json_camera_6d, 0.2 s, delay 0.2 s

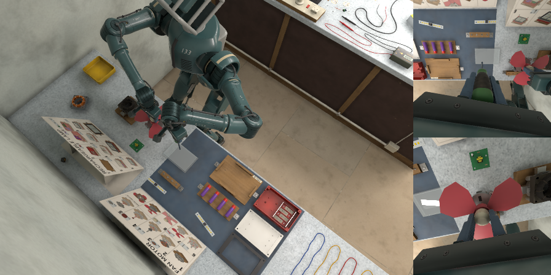R -259 -96 1427, 0 40 92, -76 -59 26, 31. L -122 -2 1202, 1 40 92, -60 -73 33, 29. Base. Camera 1422, 0 -40 -92
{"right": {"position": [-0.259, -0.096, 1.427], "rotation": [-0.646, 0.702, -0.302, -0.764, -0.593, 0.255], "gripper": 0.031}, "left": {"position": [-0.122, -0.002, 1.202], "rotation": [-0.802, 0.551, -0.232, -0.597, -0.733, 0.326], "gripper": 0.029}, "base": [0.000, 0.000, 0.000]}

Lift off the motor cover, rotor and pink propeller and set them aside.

{"right": {"position": [-0.258, -0.092, 1.435], "rotation": [-0.645, 0.702, -0.302, -0.764, -0.593, 0.255], "gripper": 0.000}, "left": {"position": [-0.122, -0.002, 1.202], "rotation": [-0.802, 0.550, -0.232, -0.597, -0.733, 0.326], "gripper": 0.001}, "base": [0.000, 0.000, 0.000]}
